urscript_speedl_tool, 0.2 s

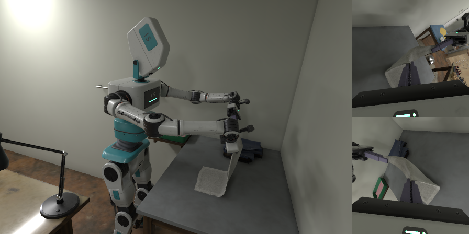R 300 476 953, 25 69 68, 10 68 -73, 3. L 373 469 1146, -9 66 -75, -54 -66 -52, 3. Base. Camera 751, 2 32 95, 100 -6 0

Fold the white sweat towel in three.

speedl(in_tool([-0.070, -0.009, 0.009, 0.03, -0.08, 0.07]), a=5) # right
rq_move(255) # right
speedl(in_tool([-0.072, 0.014, -0.001, -0.01, -0.08, -0.07]), a=5) # left
rq_move(248) # left
set_base([0.000, 0.000, 0.00])
